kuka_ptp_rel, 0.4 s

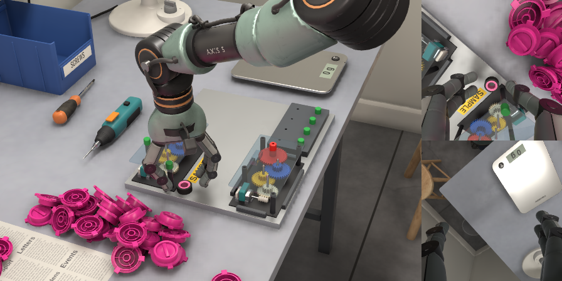R joints 57 -20 19 -11 -78 -70, 622 -18 216, 0 0 -100, 0 100 0, 126, tips 0 -75 146, 12 74 147, -12 74 147. L joints -8 38 68 44 -66 -124, 327 516 45, -1 -4 -100, 31 95 -4, 42, tips 0 30 145, 12 -29 147, -12 -29 147. Torso joints 889. Base. Camera -415 923 735, 69 -43 -59, -55 -83 -4

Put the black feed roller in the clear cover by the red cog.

R: PTP_REL {A1 -0.09, A2 -0.01, A3 0.17, A4 -0.03, A5 -0.08, A6 -0.02}
L: PTP_REL {A1 2.55, A2 -1.86, A3 -4.46, A4 -1.36, A5 1.33, A6 -2.32}
L: GRIP(34.7)
L: SET_thumb({thumb_x 0.0, thumb_y -3.0, thumb_z -0.1})
L: SET_index({index_x 0.0, index_y 3.7, index_z -0.1})
L: SET_middle({middle_x 0.0, middle_y 2.5, middle_z -0.5})
